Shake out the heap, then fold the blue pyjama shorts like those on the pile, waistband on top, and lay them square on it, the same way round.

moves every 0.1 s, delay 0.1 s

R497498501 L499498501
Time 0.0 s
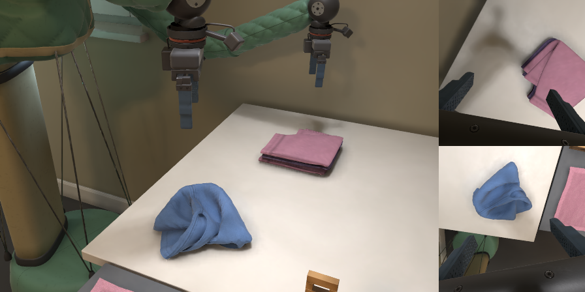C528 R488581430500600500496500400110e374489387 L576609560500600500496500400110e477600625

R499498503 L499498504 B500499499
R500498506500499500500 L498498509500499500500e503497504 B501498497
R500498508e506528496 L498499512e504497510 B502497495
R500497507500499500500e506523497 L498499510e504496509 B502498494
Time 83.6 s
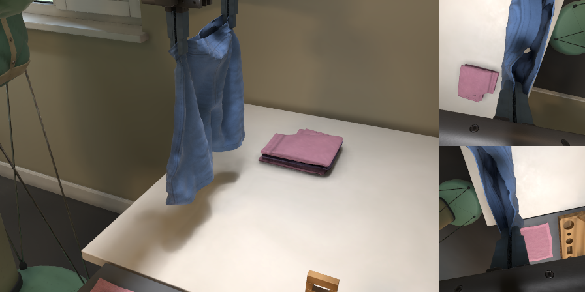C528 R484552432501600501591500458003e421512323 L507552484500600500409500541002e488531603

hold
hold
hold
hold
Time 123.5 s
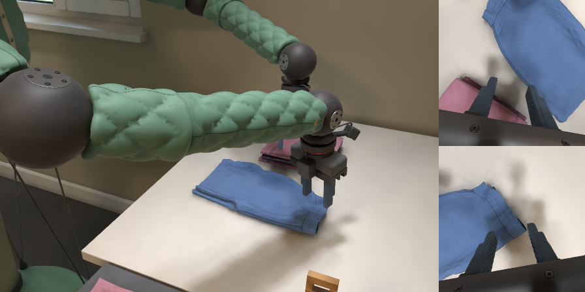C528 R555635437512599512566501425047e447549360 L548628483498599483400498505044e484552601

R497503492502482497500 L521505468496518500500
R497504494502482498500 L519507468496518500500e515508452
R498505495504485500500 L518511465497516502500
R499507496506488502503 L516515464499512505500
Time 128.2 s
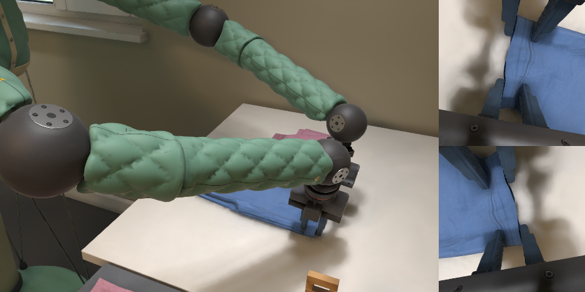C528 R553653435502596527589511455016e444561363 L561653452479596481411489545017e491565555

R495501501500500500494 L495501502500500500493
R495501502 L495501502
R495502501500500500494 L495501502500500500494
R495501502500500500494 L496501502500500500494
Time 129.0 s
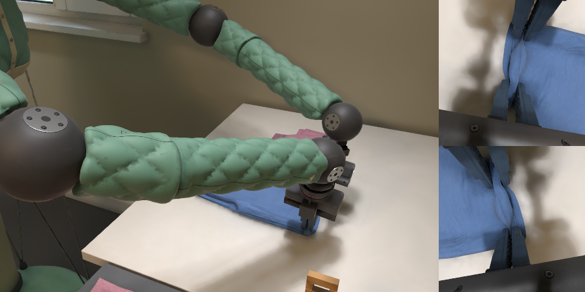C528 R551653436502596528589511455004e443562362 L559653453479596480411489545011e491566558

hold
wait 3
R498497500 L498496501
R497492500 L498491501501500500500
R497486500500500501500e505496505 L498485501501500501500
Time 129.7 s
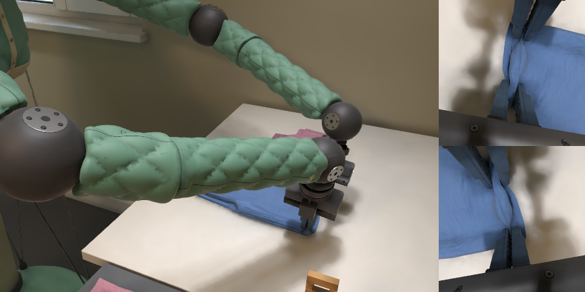C528 R551652436502596528589511455004e443561362 L559652454479596481411489545011e491565559

R497480500501500502500e506493505 L497480501
R495475502501500502500 L496477502501501502500
R493474503501501502500 L494475503501501502500
R491473504501501502500 L492473504501501503500
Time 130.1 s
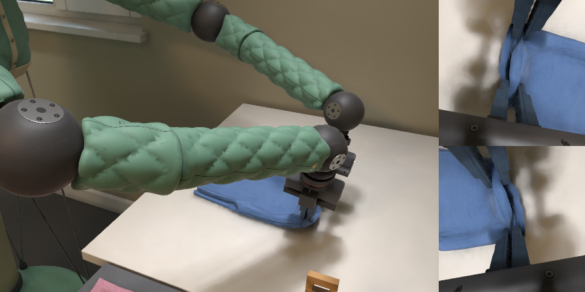C528 R549645436500596528588513455004e443558360 L558645454476596482412487545011e492563560

R489473505501501502500 L489472505
R487472506 L487472506e504490504
R485472507 L484473508
R481472509499500499500e499489493 L482473510500501499500
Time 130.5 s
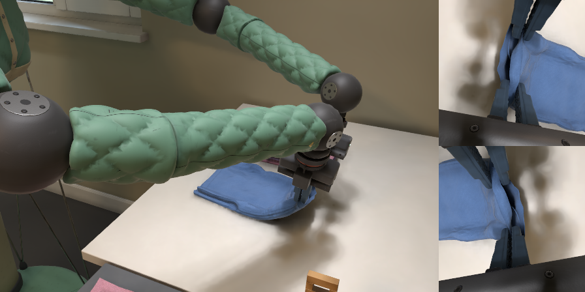C528 R545634439498596529588516454004e442554355 L553634456475595483412485545011e493558566

R479474510499501497500e497490491 L479475511499501497500
R477476512498501496500e496491491 L477476511498501496500
R477480511498501497500e497494494 L478479511498501497500
R484487507499500498500e500498499 L485487507
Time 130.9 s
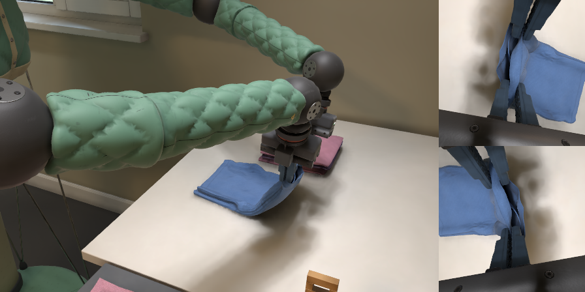C528 R537624443503596527588511453004e439548349 L545624461479596482412489547011e492554578

hold
R499499499 L499500499500500500500
hold
hold
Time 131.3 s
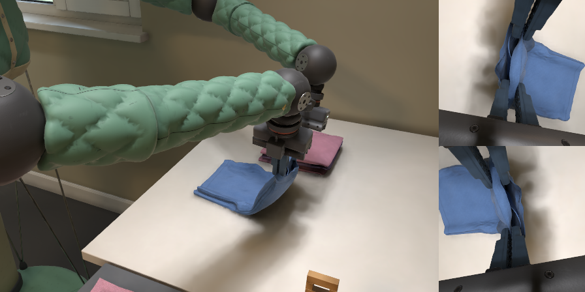C528 R534622444504596527588510453004e438546347 L543623462479596481412490547011e491553582

hold
L498497501
R498498499
L498498500
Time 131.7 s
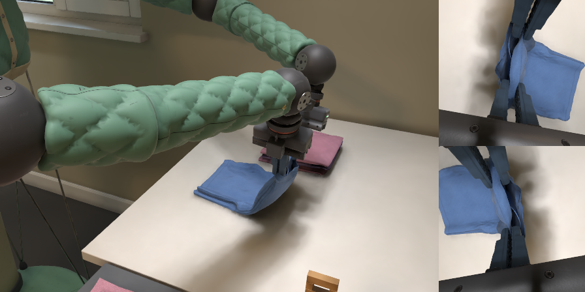C528 R534622445504596527588510453004e438546347 L543622462479596481412490547011e491553582

hold
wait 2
R489493504 L490493504
R480488509501501499500 L481488509501500499500
R473485512501501498500 L474485513501501497500
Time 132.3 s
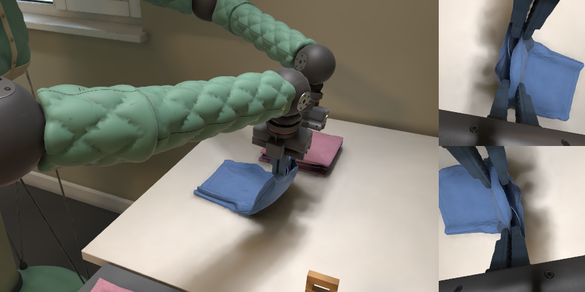C528 R533622445504596527588510453004e438546346 L541622463479596481412490547011e490552583

R471486514501501497500 L472486515501501497500
R469488515500501496500e495500494 L470489516501501497500
R468491515500501496500e495499494 L469492516501501497500
R469494515500500497500e496502496 L469495516500501496500
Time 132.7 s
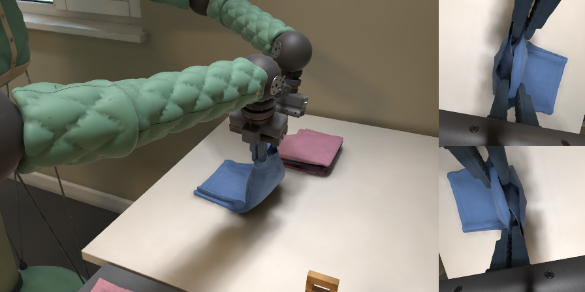C528 R520616452509596528587506452004e433544340 L529616469484597482412494548011e486550596

R468497515501500497500e495504496 L469497516500501496500
R467500516501501496500 L468500516501501496500
R467501516500501496500 L468501516501501497500
R468505515500501497500 L469504515501501497500e492501515
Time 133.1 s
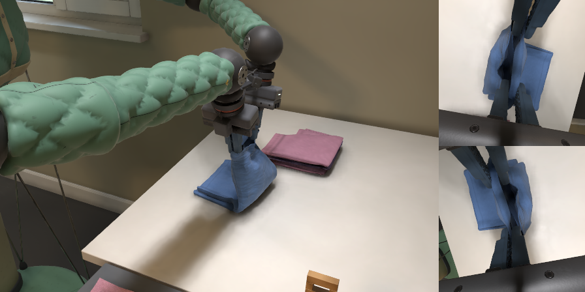C528 R509615457514595528587502451004e431545338 L518616475489598483413498549011e483549604

R469507515501500497500 L470507515500501496500e491502515
R470510514501500496500 L471510515500501496500e490503515
R471511514500501496500 L471512514500501496500
R472514513499501496500 L473514513500500496500
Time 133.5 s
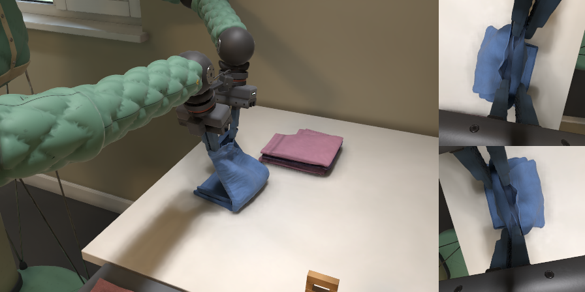C528 R495619465520594529587497450004e428550337 L504619482494598483413503550011e477550614

R473517512499501495500 L474516512499500495500
R476518511498500494500 L477518512498501494500
R478520510497500494500 L479519510497501494500
R480521509496501493500e501517509 L481520509497501493500
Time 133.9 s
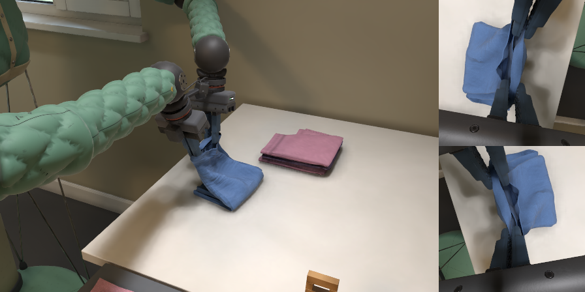C528 R485626470527593526586489450004e427558339 L495627487501598481414511551011e471553621

R483521508496501493500 L483520508497501493500
R486520506497500494500 L486521506497500494500
R488520504497500494500 L489520505496500494500
R490520503497501494500 L491519503497501494500
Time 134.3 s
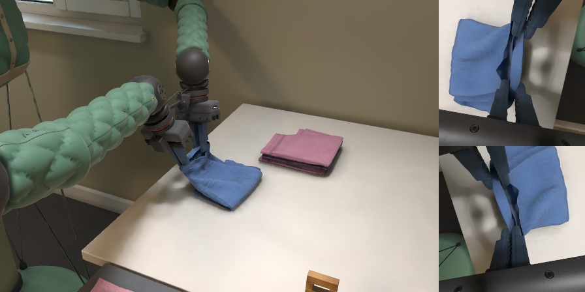C528 R480634473534591522584480450004e426563342 L489635490509597477416520550011e467557625

R492518503497501495500 L493517503497501495500e494506503
R495510501 L495510501e498503500
hold
R499499499 L499499500500500499500
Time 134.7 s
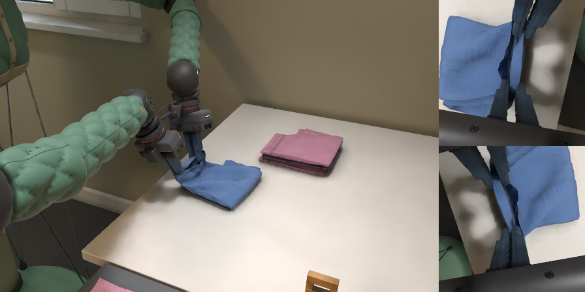C528 R477642474540590518582473450004e425569344 L486642492515595473418527550011e463559628

R499499499 L499499500
hold
R498499499500500499500
R497503500499500498500 L498503500500500498500
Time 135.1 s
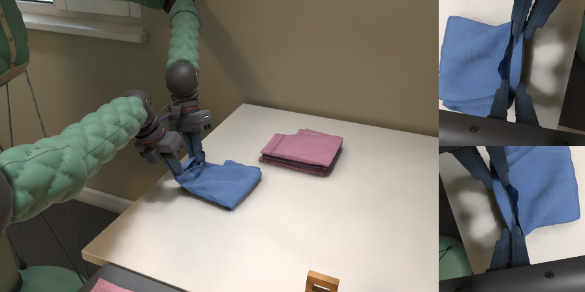C528 R477642474540590518582473450004e425569344 L486642492516595473418528550011e463560628

R496508500498500496500 L496508501499500497500
R495511501497500496500 L495511501498500496500
R495511501498500495500 L495510501497500495500
R495510501498501495500e500508506 L495510501497500495500
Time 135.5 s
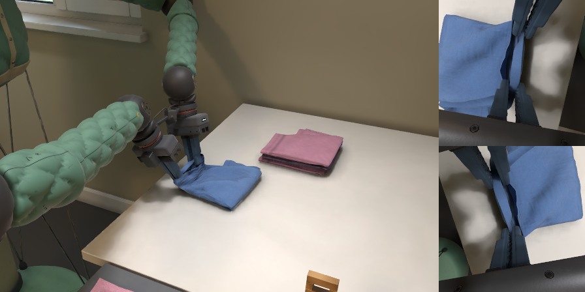C528 R476645475544588516581469451004e424572345 L485645492519594471419531550011e461561629

R495510500498501496500 L495509501498501496500
R497506500 L497506500
R498502499499500499500 L498502500500500499500
L499499499
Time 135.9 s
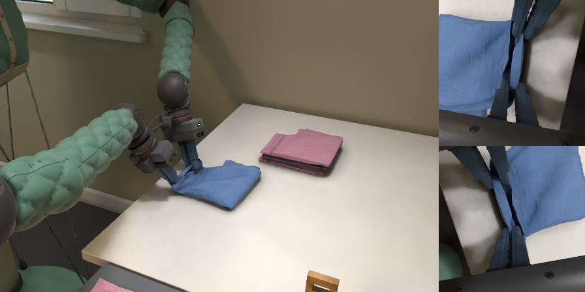C528 R474650475549586514579463451004e424575347 L484649492523592468421537549011e459564630

hold
R499498499500500500507 L499498500500500500510
L499498500500500500506
R498499500 L499499500
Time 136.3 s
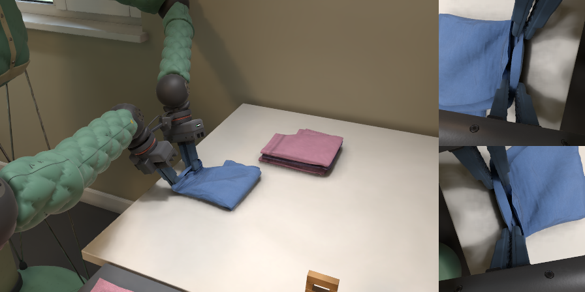C528 R474649475549586513579463451004e424575347 L484649492523592468421537549011e458564630

R498499500
R498499500500500500507 L498499500500500499508
R498498500 L498498500
R497497500 L497497500
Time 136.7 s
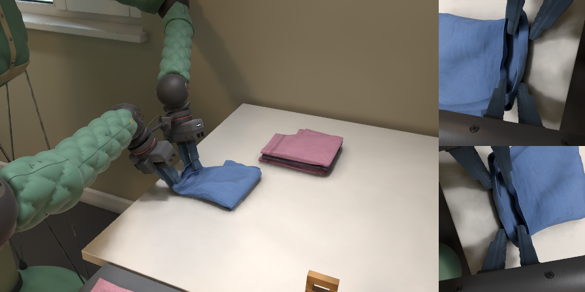C528 R474650475549586513579463451018e424575347 L484649493524592468421538549024e458564630

R496497501 L496497501
R494496502501500501500 L494496502501500501500
R491495503501500502500 L491496503502500502500
R489494504502500503500 L489494503503500502500
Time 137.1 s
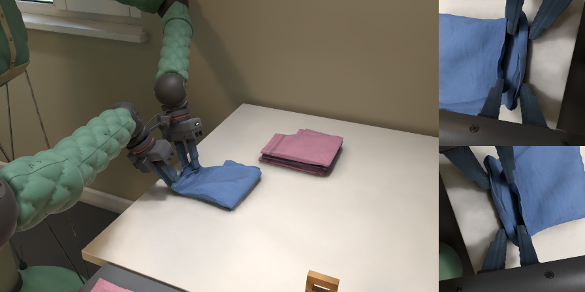C528 R472649476548587514579464451018e424575347 L482648493523592469421537549025e458564631

R488493505502500503500 L487493504503500503500
R487492505503500504500 L487491505503499504500
R487489505503500504500 L487489505504499504500
R488486504503500505500 L488486505505500504500
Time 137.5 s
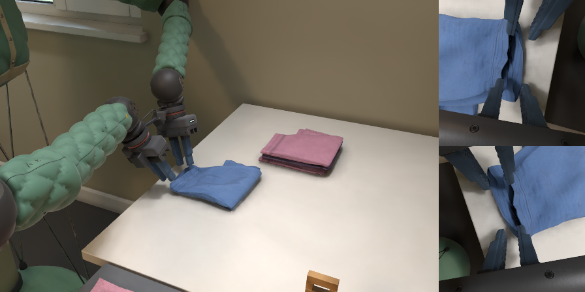C528 R468646478544588516581468450018e423576347 L478646495520594472419532550025e458562632

R490478503503500506500e506487497 L490479503505500505500
R493474502503500506500 L493474502505499505500
R496480501503500504500 L496480501504499504500
L497492500
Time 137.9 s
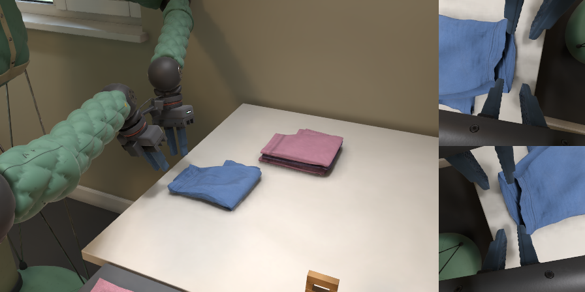C528 R465639479537591520583477449018e425572346 L474639497514597479417523551025e460559631

R499498500
hold
hold
hold
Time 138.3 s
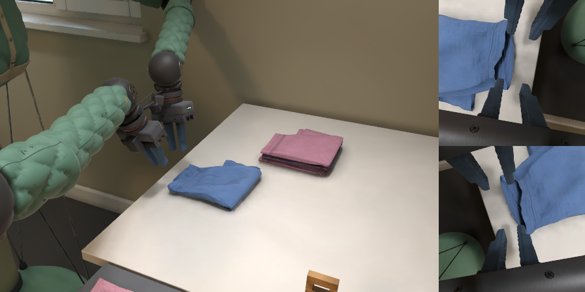C528 R464637480536591521583479448018e425571345 L474637497512597480417521551025e461558631

R499500499 L499499499
R500500499 L500500499
R500500499
L499499499
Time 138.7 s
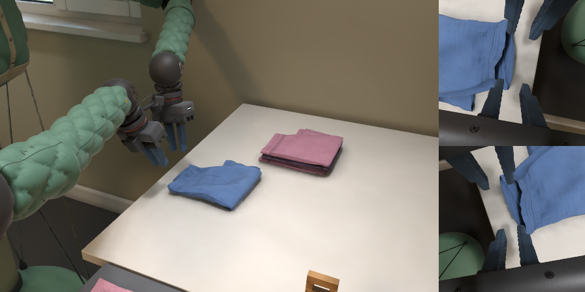C528 R465637479536591521583479448018e425571345 L474637497512597480417521551025e461558631

hold
hold
B502498502
B507491509
B515482519
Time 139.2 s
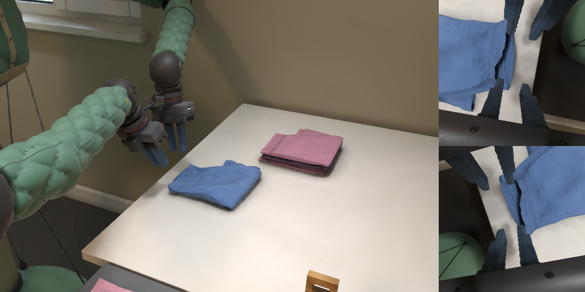C528 R465637479536591521583479449018e425571345 L474637497512597480416521551025e461558630

B523473528
B529468534
B532465537
B532465537
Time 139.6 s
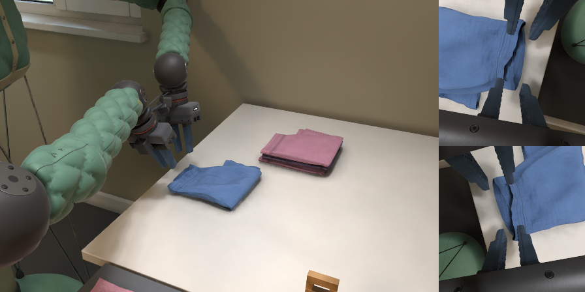C528 R473638476534591524587479456018e447571338 L481637495514597482412521543025e455559626

B529467534
B524472529
B517481521
B509490510
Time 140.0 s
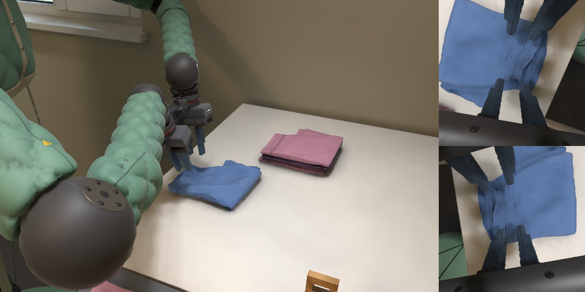C528 R481638475532591527591479464018e464571336 L487637493515597483409521536025e450558623

hold
hold
hold
hold
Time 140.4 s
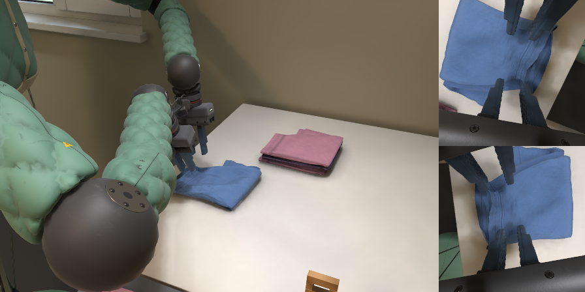C528 R482637475531591527591479465018e468571335 L488637493516597483408521534025e450558622

hold
hold
hold
hold
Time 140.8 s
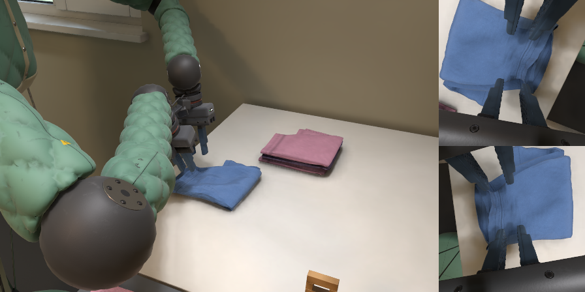C528 R482638474531591527591479465018e468571335 L488637493516597483408521534025e450559622

R509496491500502504511 L513496497502502504508
R519494483501503509523 L528495494504503507517
R527494479501504511500 L538494491505504509500
R526497480501504511523 L536496491505504509520
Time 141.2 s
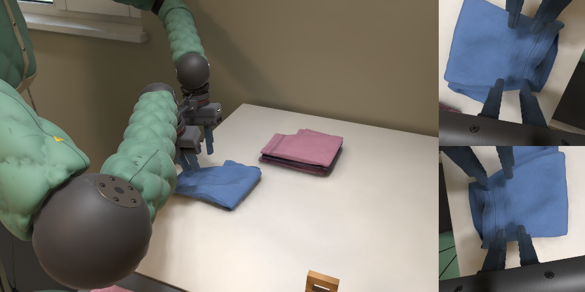C528 R487636470525593527592487462037e467567330 L496636492509599486408513538040e457557616

R525497483502504511500 L535497491505504509500
R526498485502505511506e500489491 L535499491506504509506
R526501487503505511500e501491495 L535500491506505509500
R527503488503506510506 L535503491506506509506
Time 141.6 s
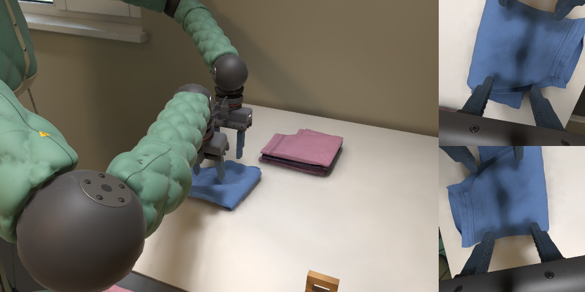C528 R497636464513595528590500457055e467563327 L509636489496600492410500543055e466557609

R527506489503506510500 L534505491506506509500
R525506490503505509500 L531506490506505508500
R516504494502503506500 L520503493504503505500e519500474
R505501497 L506501497
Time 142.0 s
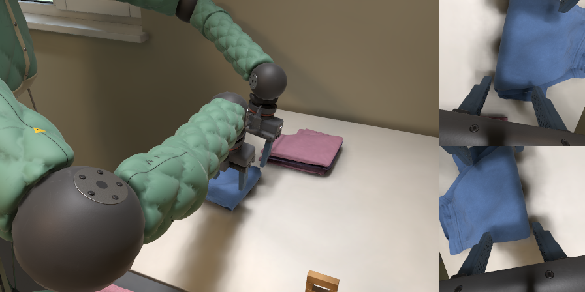C528 R509638460501595531586515451061e466562326 L523638485483599501414484549061e477557595

hold
hold
hold
L500499500
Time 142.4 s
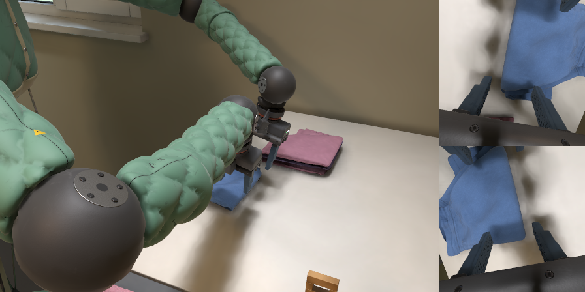C528 R510639459500595532585517450061e466562326 L525639485481598503415482550061e479557593

L501499500
R500500500 L501499501
R499499500
hold
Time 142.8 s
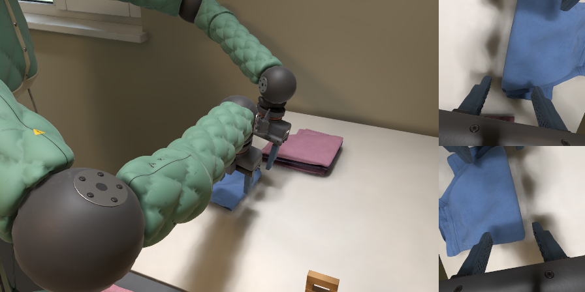C528 R511639459500595532585517450061e467563326 L526639485481598503415482550061e479557593

hold
hold
R498508500 L498509500
R497518501 L497520500
